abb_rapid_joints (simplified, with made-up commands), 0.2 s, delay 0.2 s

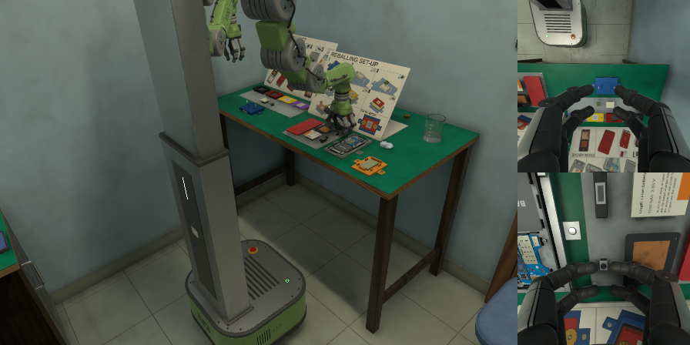R joints -18 20 18 43 151 96 79, 539 -47 813, 0 0 -100, 0 100 0, 14, tips 18 -15 130, 18 15 130, -18 15 130, -18 -15 131. L joints 41 -34 92 59 107 164 -25, 352 430 1086, 0 -1 -100, 1 100 -1, 29, tips 18 23 146, 18 -23 146, -18 -22 146, -18 23 146. Torso joints 837. Base. Camera -580 -1045 1585, 47 69 -54, 79 -60 -8
T_ROB_R: MoveAbsJ [-18.1,19.6,17.8,42.7,150.8,96.2,79.0], v10, fine, tool0;
T_ROB_R: g_MoveTo 13.8;
T_ROB_R: Set_thumb [18.4,-14.9,130.4];
T_ROB_R: Set_index [18.4,15.0,130.3];
T_ROB_R: Set_middle [-18.4,14.9,130.2];
T_ROB_R: Set_ring [-18.4,-15.1,130.7];
T_ROB_L: MoveAbsJ [40.9,-33.6,92.3,59.3,106.5,163.6,-25.0], v10, fine, tool0;
T_ROB_L: g_MoveTo 29.3;
T_ROB_L: Set_thumb [18.2,22.7,146.3];
T_ROB_L: Set_index [18.4,-22.5,146.0];
T_ROB_L: Set_middle [-18.4,-22.2,146.2];
T_ROB_L: Set_ring [-18.4,22.6,146.2];
Set_torso [837.3];
Set_base [0.0,0.0,0.0];

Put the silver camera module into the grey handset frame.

T_ROB_R: g_MoveTo 0.6;
T_ROB_R: Set_thumb [18.4,-7.7,130.4];
T_ROB_R: Set_index [18.4,7.1,130.5];
T_ROB_R: Set_middle [-18.4,7.6,130.3];
T_ROB_R: Set_ring [-18.4,-7.2,130.8];
T_ROB_L: g_MoveTo 29.5;
T_ROB_L: Set_thumb [18.2,23.4,146.3];
T_ROB_L: Set_index [18.4,-22.6,146.0];
T_ROB_L: Set_middle [-18.4,-22.4,145.9];
T_ROB_L: Set_ring [-18.4,22.7,146.2];
Set_base [-0.1,0.0,0.0];
